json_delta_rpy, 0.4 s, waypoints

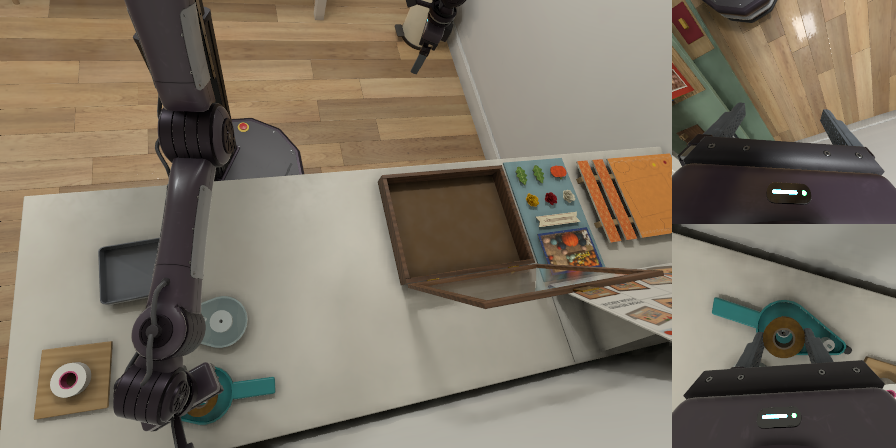R 278 -722 67, 16 -15 -97, -67 -74 0, 56. L 481 286 48, 0 0 -100, 0 100 0, 110. Base. Camera 365 -578 777, 6 35 -94, 94 31 17

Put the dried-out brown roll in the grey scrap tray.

{"right": {"position": {"x": -112.2, "y": 78.7, "z": 16.9}, "rotation": {"roll": 0.3, "pitch": 0.1, "yaw": 18.5}, "grip": 0.42}, "left": {"position": {"x": -0.4, "y": 0.2, "z": 0.1}, "rotation": {"roll": -0.1, "pitch": -0.1, "yaw": 0.0}}, "base": {"forward": -0.2, "left": 0.0, "turn_left": 0.0}}
